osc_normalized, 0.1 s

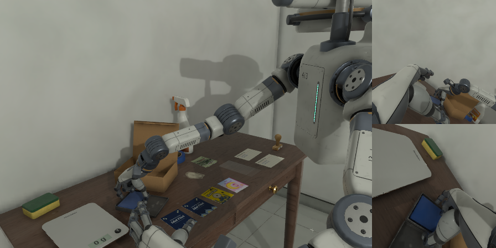R 612 -105 17, -4 -9 -100, 94 -35 -1, 48, tips 15 3 122, 15 89 120, 6 44 74, -10 40 66, -21 39 59. L 481 197 158, -3 -100 -5, -94 5 -34, 96, tips 15 12 123, 21 -106 124, 4 -106 125, -13 -107 122, -28 -104 102. Camera 436 723 524, -1 -96 -29, -100 2 -3

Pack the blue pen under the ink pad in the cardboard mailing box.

[0.000, -0.003, 0.002, 0.000, 0.000, 0.000, 0.36, 0.001, 0.003, 0.034, 0.005, -0.033, 0.015, 0.000, 0.000, -0.010, 0.000, -0.001, -0.009, 0.002, 0.003, -0.006, 0.000, 0.000, 0.000, 0.000, 0.000, 0.000, -1.00, 0.000, 0.000, 0.000, 0.000, 0.000, 0.000, 0.000, 0.000, 0.000, 0.000, 0.000, 0.000, 0.000, 0.000, 0.000]
